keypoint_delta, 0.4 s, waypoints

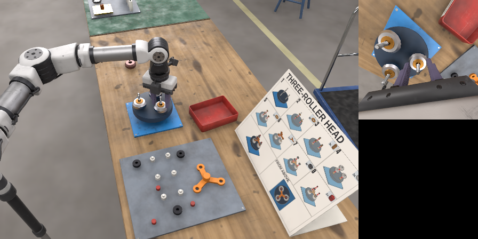R -63 749 803, 0 100 0, 93 0 -36, 42. Base. Camera 842, 0 72 69, 100 -1 0

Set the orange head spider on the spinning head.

R499471498507501498498500502 B500500500
